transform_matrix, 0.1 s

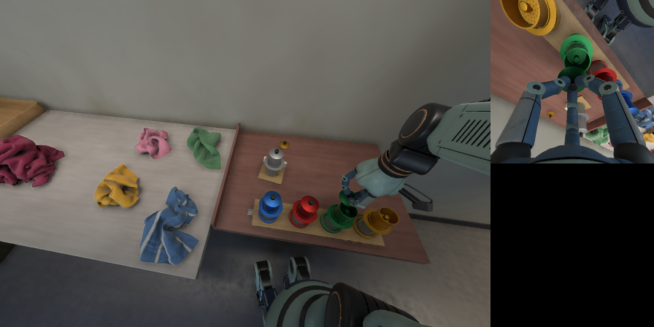R 226 -123 997, 4 0 -100, 0 100 0, 10, tips 0 -12 147, 11 7 147, -13 7 146. Base. Camera 51 203 1426, 60 -6 -80, -10 -100 0
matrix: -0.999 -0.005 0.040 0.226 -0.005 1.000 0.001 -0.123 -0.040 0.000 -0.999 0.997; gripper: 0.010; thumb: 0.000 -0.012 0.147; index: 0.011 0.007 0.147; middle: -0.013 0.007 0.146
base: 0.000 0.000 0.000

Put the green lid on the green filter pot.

matrix: -1.000 -0.005 0.030 0.206 -0.005 1.000 -0.001 -0.127 -0.030 -0.001 -1.000 0.985; gripper: 0.000; thumb: 0.000 -0.003 0.142; index: 0.000 0.001 0.140; middle: -0.001 0.001 0.140
